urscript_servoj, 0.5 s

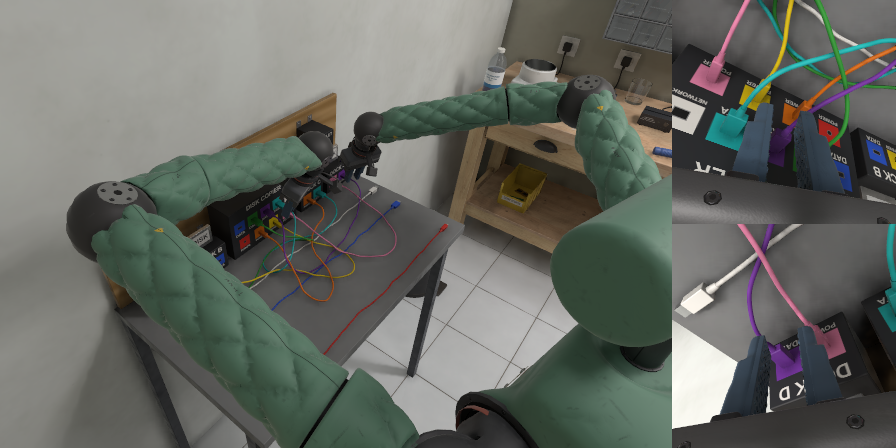R joints 106 36 -118 90 -94 59 -123, 942 -197 77, 34 0 -94, 1 100 0, 23. L joints 107 27 -111 99 -97 81 -69, 839 63 121, 28 21 -94, -62 78 -1, 18. Torso joints 589. Camera -11 442 875, 64 -40 -65, -50 -86 3
servoj([1.8507, 0.6215, -2.0594, 1.5660, -1.6477, 1.0382, -2.1544]) # right
rq_move(202) # right
servoj([1.8600, 0.4644, -1.9386, 1.7245, -1.7004, 1.4106, -1.2064]) # left
rq_move(213) # left
set_torso([0.589])

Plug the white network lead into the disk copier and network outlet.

servoj([1.8691, 0.6126, -2.0857, 1.5701, -1.6833, 1.1265, -1.8048]) # right
servoj([1.8753, 0.5887, -1.9652, 1.8268, -1.6707, 1.5072, -0.8948]) # left
rq_move(207) # left
